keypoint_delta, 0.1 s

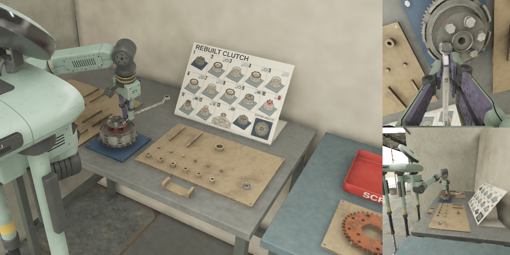R -197 736 1255, -1 99 16, -69 -13 72, 10. Base. Camera 856, 1 53 85, 100 -3 0

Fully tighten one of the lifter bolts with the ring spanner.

R501499500493499507506501491 B500500500
